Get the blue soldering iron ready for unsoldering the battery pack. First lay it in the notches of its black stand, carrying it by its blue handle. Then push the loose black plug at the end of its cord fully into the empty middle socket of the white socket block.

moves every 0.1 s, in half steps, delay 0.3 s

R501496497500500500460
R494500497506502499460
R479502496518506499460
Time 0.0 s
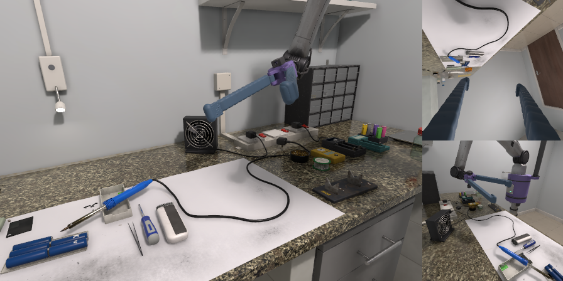C518 R518529391446518418577471443190e603414434

R460504490530510497460
R443506488541512495460
R434510489549514493460
R431512491552516494460
R430512489553516493460
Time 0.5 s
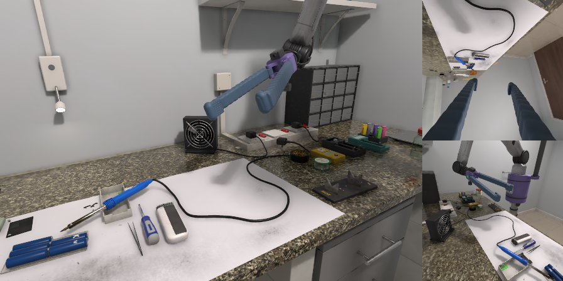C518 R511530390442531425573479435114e602405429

R427512488555514492500
R427510488552514491500
R428510490552514491500
R430510494550512490500
R433510492546512488500
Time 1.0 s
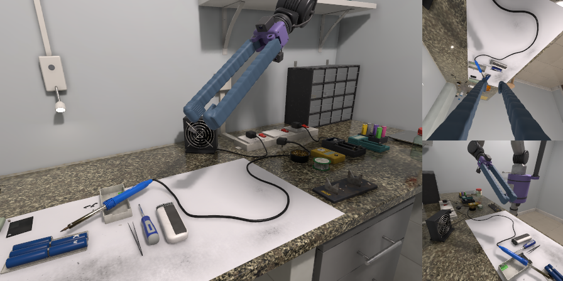C518 R491534388436562455563510423048e597376401

R436508492543512487500
R436508492543510487500
R434510493542510485500
R431514495543510483500
R429520496543510478500
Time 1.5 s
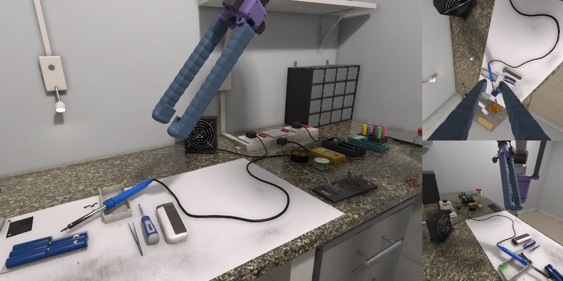C518 R473537386441580492558535427048e589362370

R430526498541510475500
R431530504536510470500
R446540510532510468500
R465550515528510468500
R481552520526510469500
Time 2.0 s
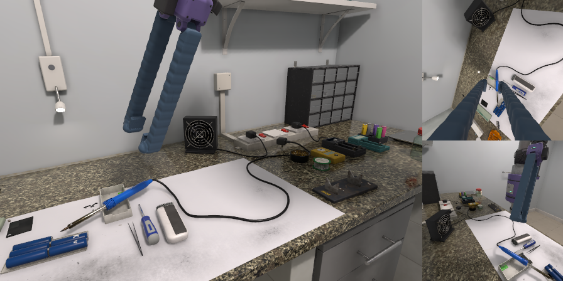C518 R456544384459587526562548437048e572369344

R494552522523508471500
R499550519517506472500
R503544517513506474500
R503538514512504477500
R503530510509502483500
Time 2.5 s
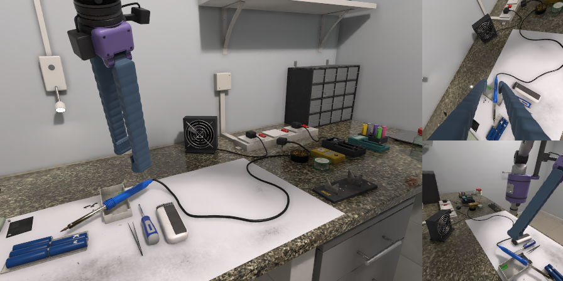C518 R450558388491588547571539441048e549398332

R503514505507502492500
hold
hold
hold
hold
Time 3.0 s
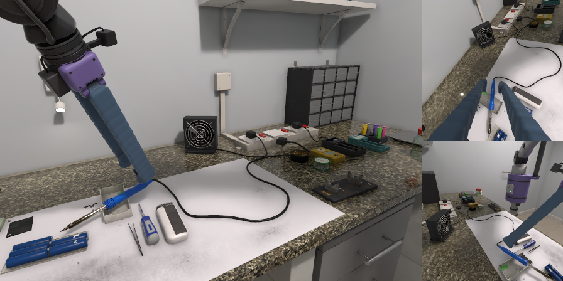C518 R451566391507585552575530441048e538424330

hold
hold
R502496499
hold
hold
R501512502500500500497
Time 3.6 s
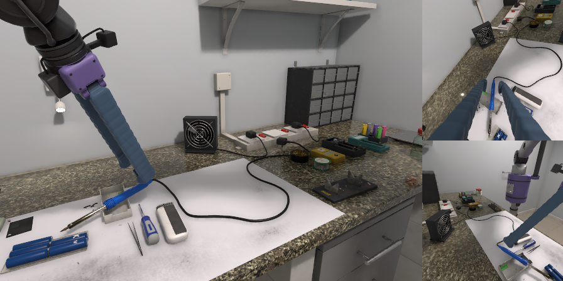C518 R451566391507585553575531441048e538423329

R499530507
R500544512
R499546514
R502542515
R500536516
R502528515
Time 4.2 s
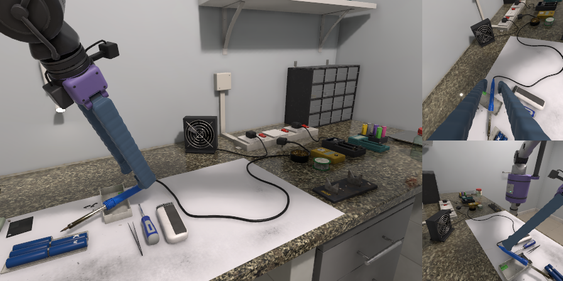C518 R451572392507585553575531441045e537428330

R502522512
hold
R503500501
hold
R500498500500498500460
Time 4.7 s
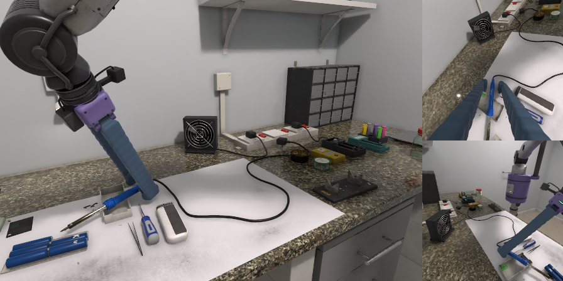C518 R451582396507585553575531441045e535435333

R499498498500498500460
R501496497500500500460
R501496497500500500478
R500496500
hold
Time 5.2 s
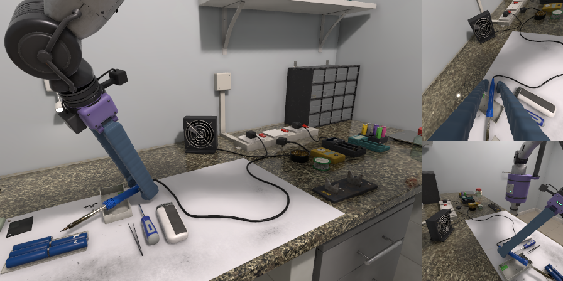C518 R451583397506585553575531442022e535435333

hold
hold
hold
hold
hold
hold
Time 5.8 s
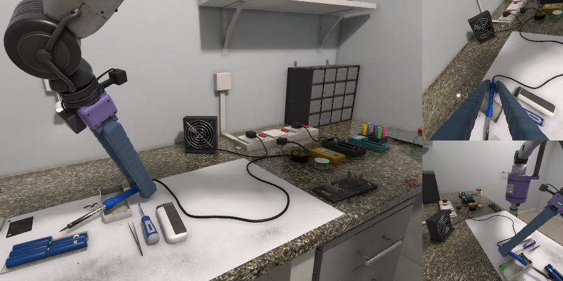C518 R451582397506585553575531442018e535435333

R506472499500494504500
R509446500499486507500
R512424498499478507500
R513422499499472507500
R518424499500470504500
R535424497499466503500
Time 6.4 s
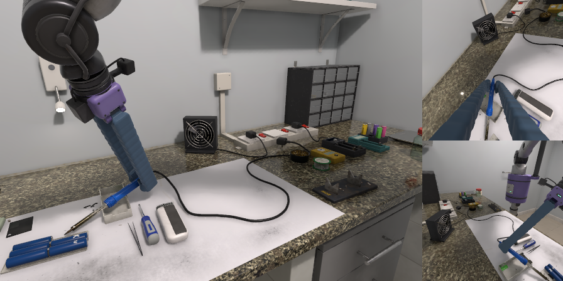C518 R452575397499584554578535448018e538424333

R545432495500462500500
R563448497500460496500
R575462499501458493500
R580480496500458488500
R584490494501458486500
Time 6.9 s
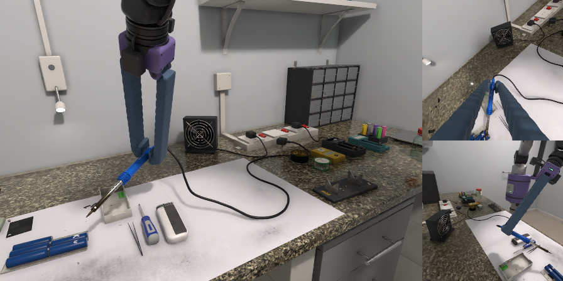C518 R460557396476583551589540477018e554391334

R579498494503456485500
R579502497503456485500
R578504495502458483500
R578502495504458482500
R577502494506458483500
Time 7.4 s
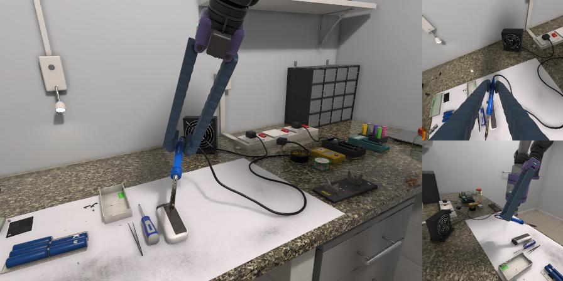C518 R481554394465584540594531516018e569371341

R577504494507458484500
R573502496508458486500
R573504496508456486500
R573502496508456486500
R570502495508458486500
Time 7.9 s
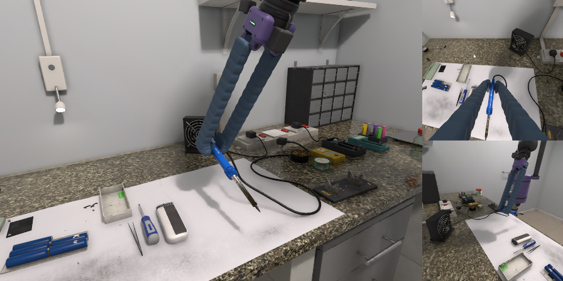C518 R501555393462587531583517554018e580363348

R570502493509458488500
R570502493508458489500
R570500493504458491500
R570502495504458491500
R570502495503456494500
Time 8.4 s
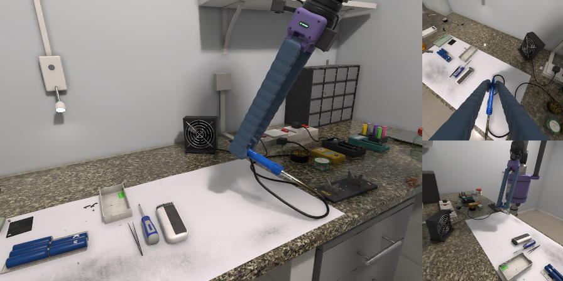C518 R520556391460589523556503583018e588358356

R571502492502454495500
R576504492502454495500
R576508492501454497500
R575514490499454498500
R577520491499454498500
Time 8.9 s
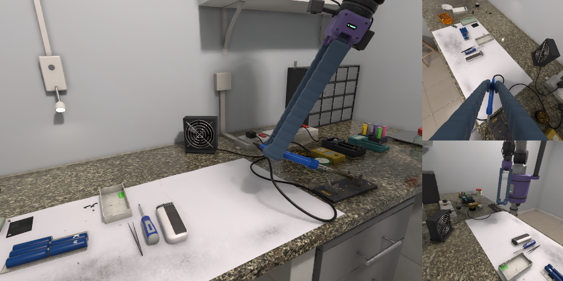C518 R539557390458590510518498598018e598355368

R573532491497454499500
R567546492496456500500
R554546495494464501500
R540538494497472502500
R524520493498482501500
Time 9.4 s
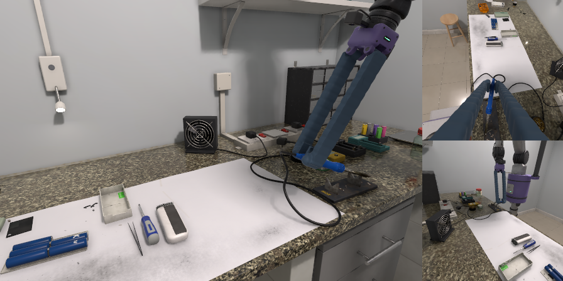C518 R559564388457590491476498597018e609359389

R508506498
hold
hold
R502500499503492496500
R504504500503486494500
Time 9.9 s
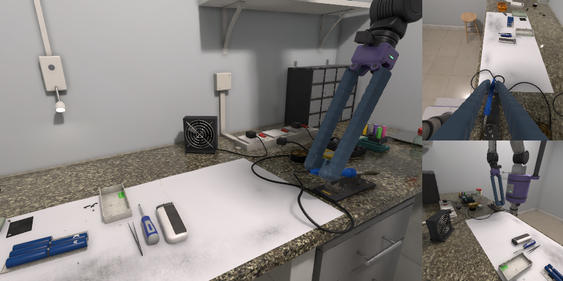C518 R566571388459589481460501592018e612369405

R506512503504480491500
R509518509506478490500
R514528508505484493500
R516534507503492496500
R514528508503496501500
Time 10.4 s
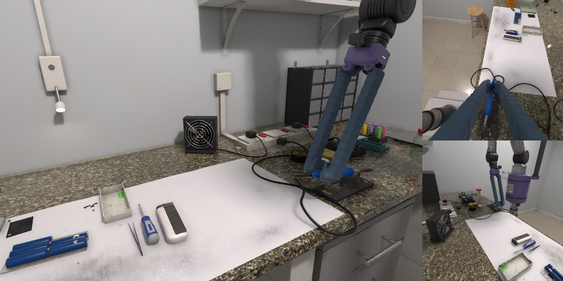C518 R567573388466592479450501587018e610368403

R511520508
R508510502
R503502501500500500510
R500500500500500500509
hold
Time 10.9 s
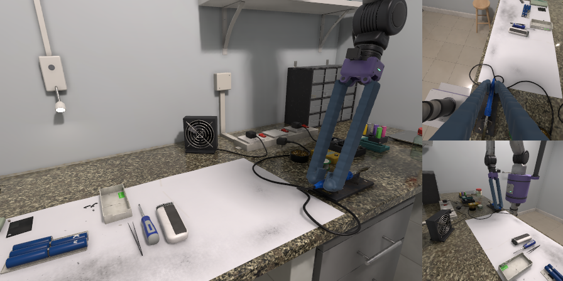C518 R571581390469593479445501584018e607374408

hold
hold
R502496499
hold
hold
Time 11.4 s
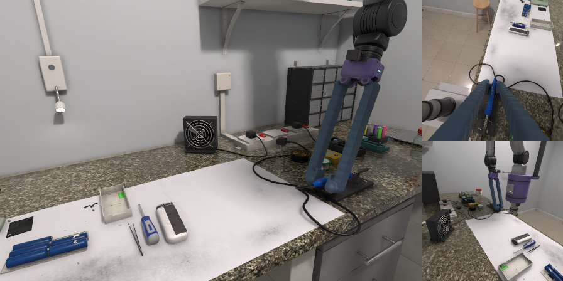C518 R571581390469593479445501584027e607375408

R501496497500500500473
hold
hold
hold
R499498498496500497500
R499498498491498496500
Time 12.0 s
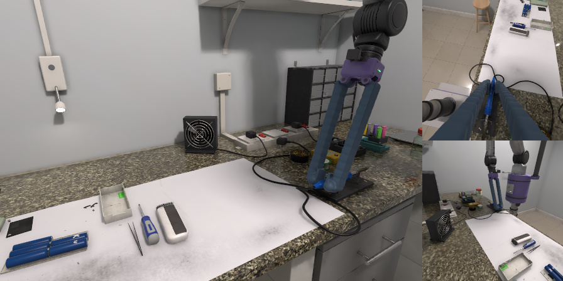C518 R571581390469593479446501584018e607375408

R500498500487498493500
R504498503487498493500
R504498503486500492500
R503498501483500491500
R503498501481498490500
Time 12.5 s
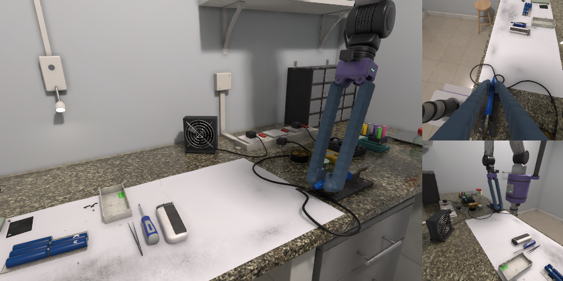C518 R570581390472592474446508584018e607376409

R505498502486498492500
hold
R502498499500500500510
R501498497500500500509
hold
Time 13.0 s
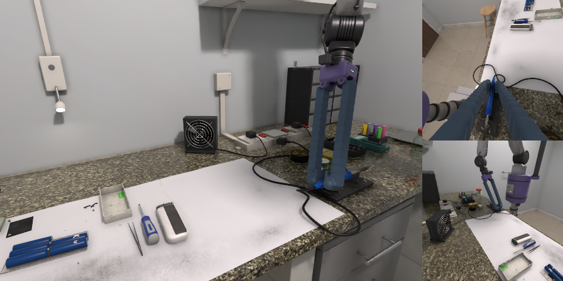C518 R571582391480589459447525581018e606382414

hold
hold
hold
hold
R502496499500500500513
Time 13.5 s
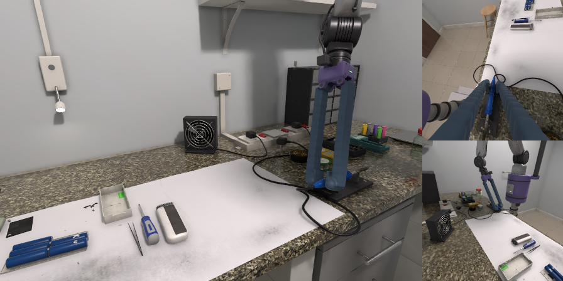C518 R571582391480589459447526581027e606382415

hold
hold
hold
R501486502502502503500
R500462509504504507500
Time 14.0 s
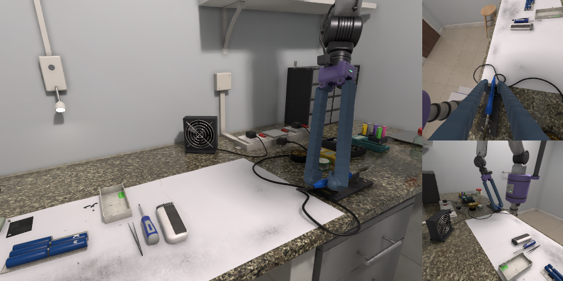C518 R571582391480589459447526581040e606382415

R501436522506512510500
R499416539506520515500
R498414558505526518500
R498420574505532518500
R497438589506534515516
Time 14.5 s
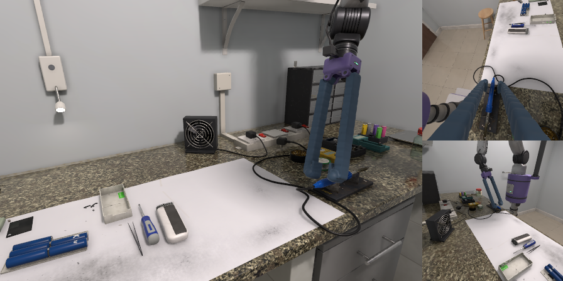C518 R571575393475589462450521584040e612375412

R497458600507536512500
R499478608506538510500
R498492611508538509500
R499496613508538507500
R499498613509540504500
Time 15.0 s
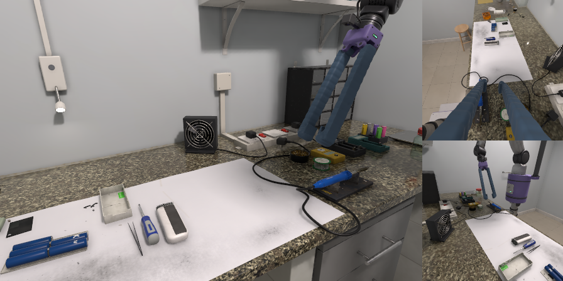C518 R571556415453586479474510596055e633362410

R499498613509540504500
R499496613509540504500
R500498615508540502500
R500504615508538502500
R499516608508538502500
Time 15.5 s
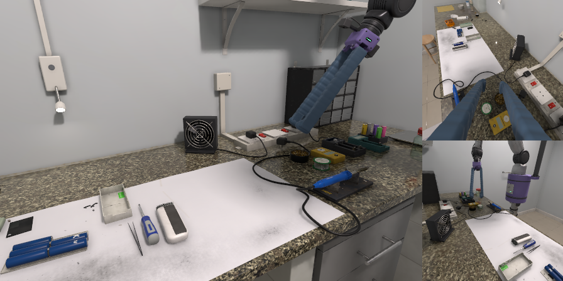C518 R571556445444583502509504600056e640364415

R499532599505538502500
R498540579504532500500
R499540556502524499500
R501526530502516499500
R499508510
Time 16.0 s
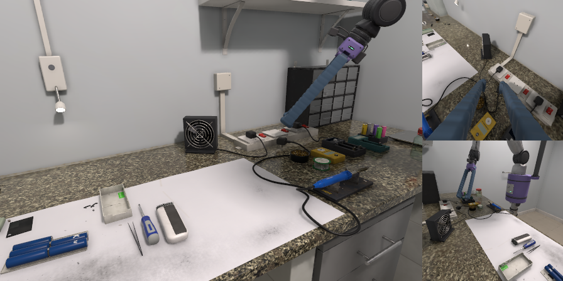C518 R571560475447581523542501591056e638370421

hold
hold
hold
R496518505500504500500
R491538509501508502500
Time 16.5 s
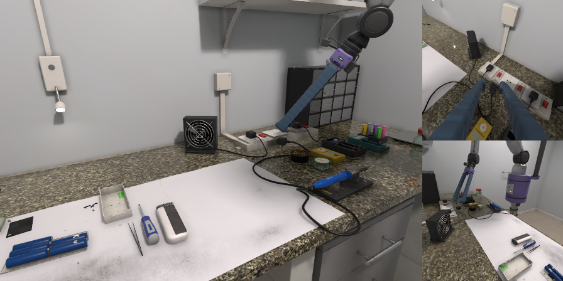C518 R571566483450581530552501585056e634375424

R488552511503508501500
R490550510502508499500
R496542505
R500532500
R502516499
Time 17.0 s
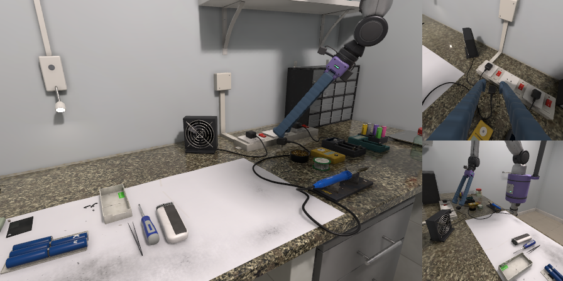C518 R570574485451581532556500583056e630382428

hold
hold
R500496500500500500460
R500496500500500500460
R501496497500500500460
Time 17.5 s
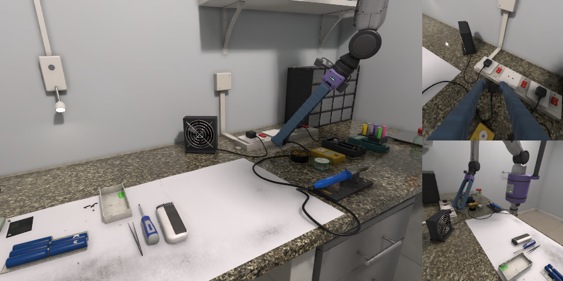C518 R569581485452581534558500582056e627389432

R501496497500500500490
R502496499500500500490
R500496500500500500490
hold
hold
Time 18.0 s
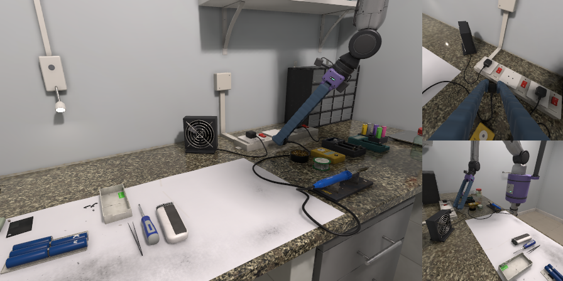C518 R569581485452581534558500582032e627389432

hold
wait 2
R503478501501502502500
R502456503501506502500
R502434512500514500500
R500428525499522498500
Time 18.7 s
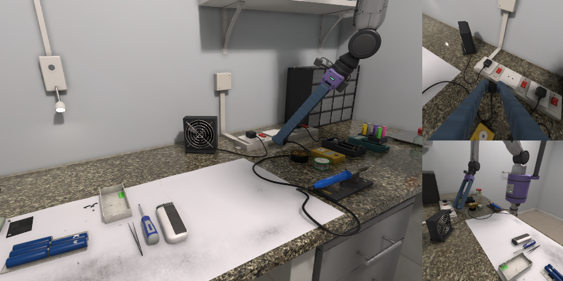C518 R569581485452581533558500582032e627389432

R501444550501532497500
R502466570502536499500
R503486574503536501500
R502496570503534501500
R502500552504526500500
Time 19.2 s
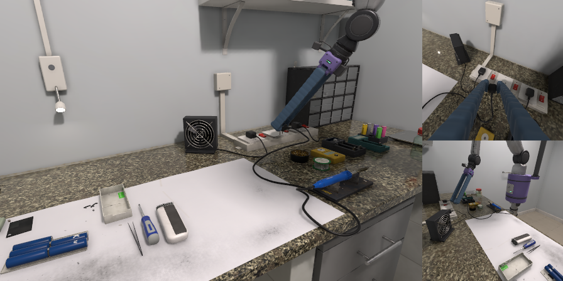C518 R569567492458581541570500571032e626377422

R501500534504518500500
R503500517
R503498505503504501500
hold
hold
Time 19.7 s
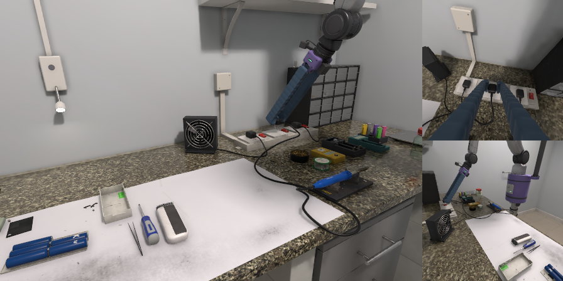C518 R569566508470581551586500551032e620379421

R500506500
R500514500500502500500
R499516503500504500500
R499514503500504500500
R499510503
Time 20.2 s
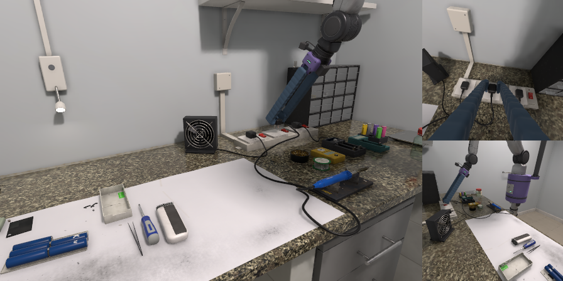C518 R570567509470580552587500549032e619381421

R497508502
R497504502
R497500504
R497500504
R497502504
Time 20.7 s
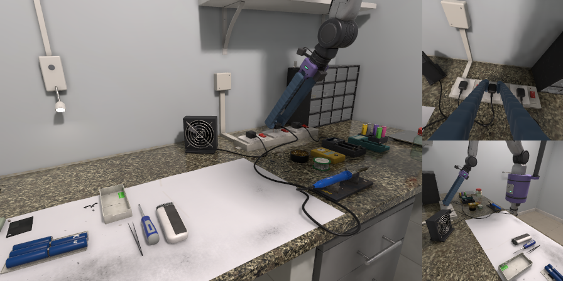C518 R569572510471580553588500547032e616384423

R498504501
R500506500
hold
hold
R502502499
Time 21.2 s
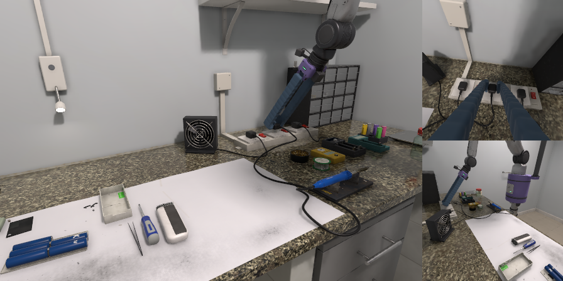C518 R568572511472580553588500547032e616385424

R502498499
R503498498
R503500498
hold
R502500499
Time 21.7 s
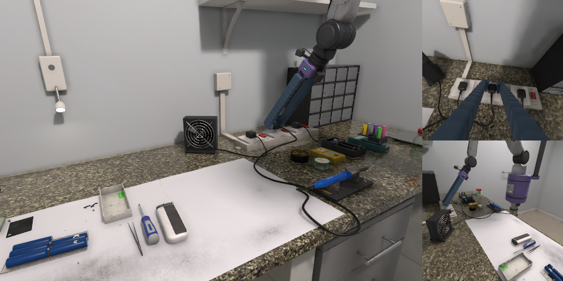C518 R568572511471580553588500547032e616385424

hold
hold
R503502498502498499500
R502504499
R502508499499498498500
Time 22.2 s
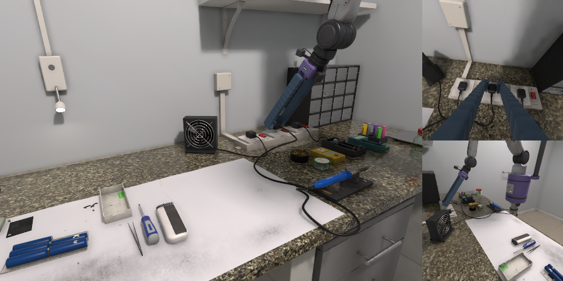C518 R568572511471580553588501547032e616385424

R502510499499498498500
hold
hold
R502504499
R502498499
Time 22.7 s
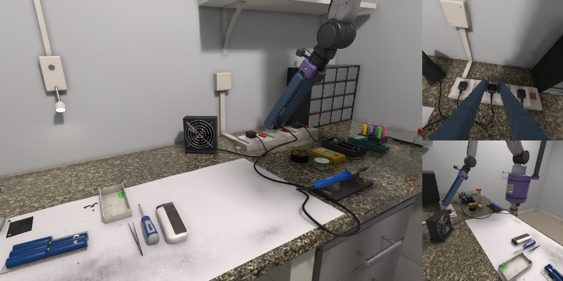C518 R568572511471580552587501549032e617385425

hold
hold
R502502499
R502504499
hold
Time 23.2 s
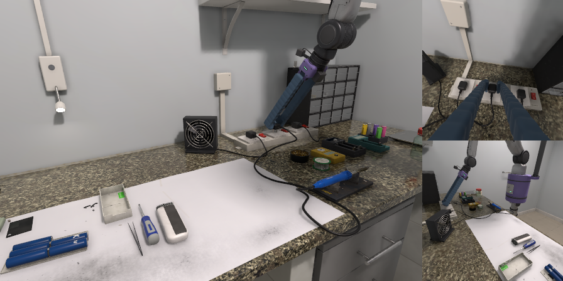C518 R568572511471580552587500549032e617385424

hold
R500502500
R500498500
hold
R500500500
R498500501
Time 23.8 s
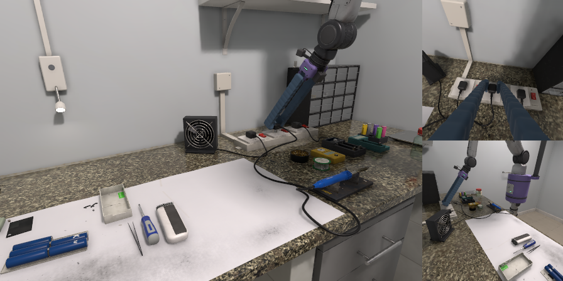C518 R568572511471580552587500549032e617385424

R498502501
hold
hold
hold
R502504499
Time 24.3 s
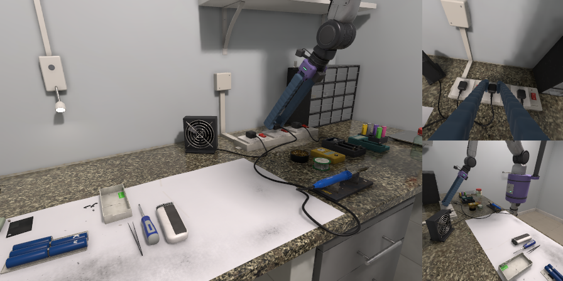C518 R568573511471580552587500549032e617386425

R499514498
R499520498
R499520498
R501520497
R501526497
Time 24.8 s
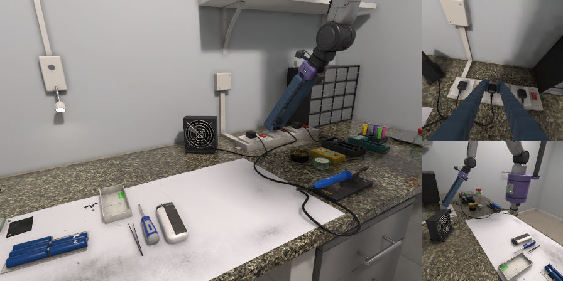C518 R568574511471580552587500548032e616387425

R502528499
R502526499
hold
hold
R501514497
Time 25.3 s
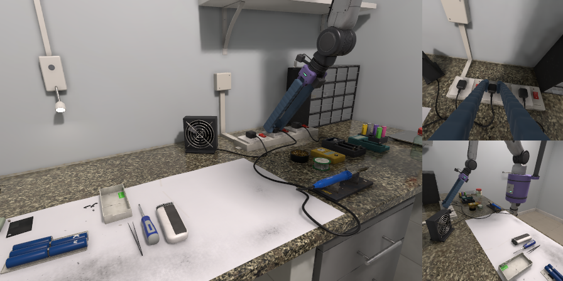C518 R568576511470579553588500548032e615390427

R501502497
R501498497
R501494497
hold
hold
